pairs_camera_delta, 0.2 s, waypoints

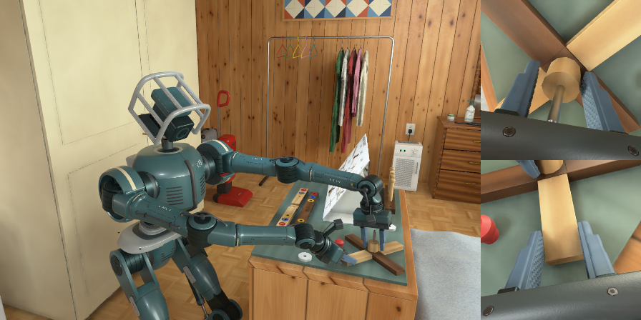R 346 314 1191, 76 43 49, 40 27 -87, 35. L 441 281 1224, 15 95 26, -83 -3 56, 44. Base. Camera 1544, -1 -95 -31

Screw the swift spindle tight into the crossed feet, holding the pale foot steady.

R: position x=+0 y=+0 z=+0 rotation rx=+0.0 ry=+0.1 rz=-0.1 grip=-35 | L: position x=+0 y=+0 z=+0 rotation rx=-4.0 ry=-25.6 rz=-7.0 | base forward=+0 left=+0 turn_left=+0.0
